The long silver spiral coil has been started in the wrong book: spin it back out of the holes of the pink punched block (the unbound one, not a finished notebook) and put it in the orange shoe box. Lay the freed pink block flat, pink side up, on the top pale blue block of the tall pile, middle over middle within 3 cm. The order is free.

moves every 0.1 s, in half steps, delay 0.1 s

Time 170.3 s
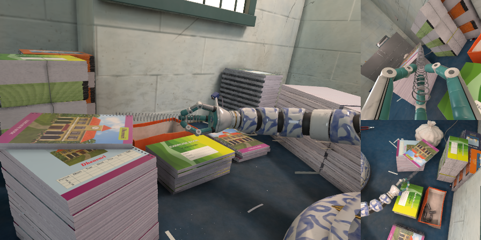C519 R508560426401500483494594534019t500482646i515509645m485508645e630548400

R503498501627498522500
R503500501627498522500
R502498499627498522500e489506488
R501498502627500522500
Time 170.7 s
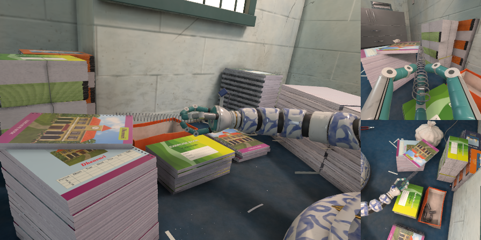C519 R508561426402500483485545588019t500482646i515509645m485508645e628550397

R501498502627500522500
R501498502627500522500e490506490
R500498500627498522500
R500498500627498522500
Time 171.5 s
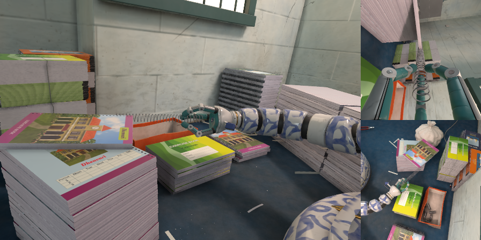C519 R509560426402500483492410544019t500482646i515509645m485508645e625552392

R501498502613500519500
R501498502613500519500e502498503
R500498500613500519500
R501498497612500517500e504498502
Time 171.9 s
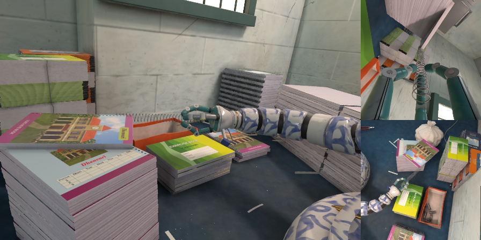C519 R509560427402500483502401488019t500482646i515509645m485508645e624552392

R502498499612500517500e504498499
R502498499610500518500e504498502
R501498502611500520500e503500501
R501500502595500517500t500509495m509495495
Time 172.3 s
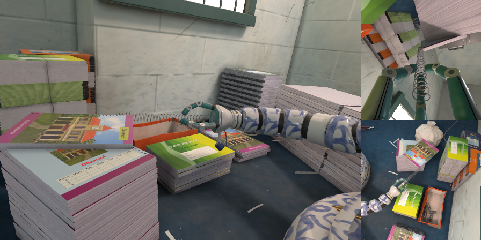C519 R509560427402500482513435425019t500482646i516509645m485508645e625552392

R500500500561502511500
hold
Rt500511495i488493495m511494495
R500498500502500499500t500512495i487493494m512493494
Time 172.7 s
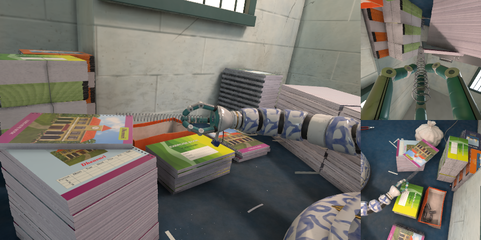C519 R509561427401500483516458410019t500483645i516509645m485508645e625552391

hold
Ri487492493
Rt500509496i490493495m509495496
R501504497t500503498i496497498m504498498
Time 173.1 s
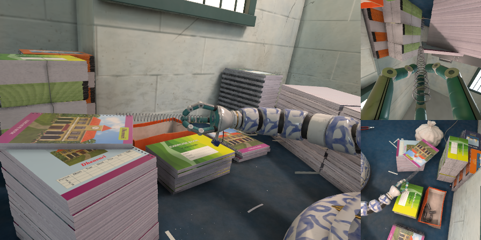C519 R509561427402500483516458410019t500483646i516510645m486508645e625552392

R501512497t500499500i501501500m499500500
R499518498t500497500i503502500m498502500
R500518500496500501500t500496500i504503500m496502500
R500514500465500495500t500491500i507504501m492505501
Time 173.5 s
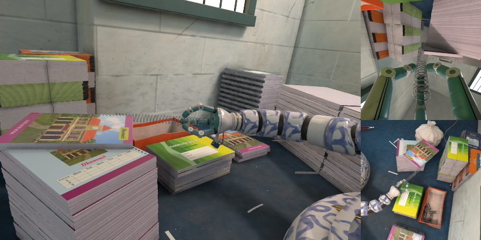C519 R509563427402500483516458411025t500480646i518511646m483509645e624553391

R500508500426500488500e507498507
R500502500395500483500e512496511
R499500498383500479500
R500500500380500478500
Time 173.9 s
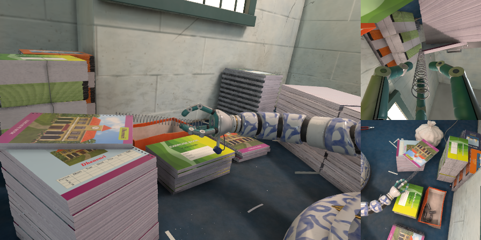C519 R509564427402499483512424436039t500472646i524514647m477513646e625553392

R500498500380500478500
R500498500379500480500e511494512
R499498498376500479500
R501500497376500479500
